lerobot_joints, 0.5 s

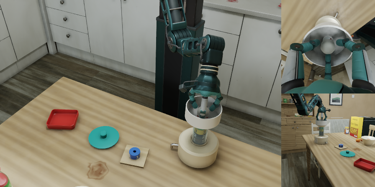R joints -54 30 92 -21 -87 -151, 407 382 249, 0 0 -100, -94 -34 0, 52, tips 0 -34 153, 30 17 152, -29 17 153. Torso joints 766. Camera 1231 670 1009, -64 -44 -63, -56 83 -1
{"j1.pos": -53.9, "j2.pos": 30.1, "j3.pos": 91.6, "j4.pos": -21.2, "j5.pos": -87.1, "j6.pos": -151.2, "grip.pos": 35, "thumb_x.pos": 0.0, "thumb_y.pos": -34.2, "thumb_z.pos": 152.5, "index_x.pos": 29.7, "index_y.pos": 17.1, "index_z.pos": 152.2, "middle_x.pos": -29.3, "middle_y.pos": 16.9, "middle_z.pos": 152.5, "t1.pos": 766.2}

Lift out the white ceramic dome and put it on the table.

{"j1.pos": -54.0, "j2.pos": 29.7, "j3.pos": 90.9, "j4.pos": -21.3, "j5.pos": -86.1, "j6.pos": -150.8, "grip.pos": 28, "thumb_x.pos": 0.0, "thumb_y.pos": -29.2, "thumb_z.pos": 152.5, "index_x.pos": 25.7, "index_y.pos": 15.2, "index_z.pos": 152.2, "middle_x.pos": -25.3, "middle_y.pos": 13.9, "middle_z.pos": 152.5, "t1.pos": 766.3}
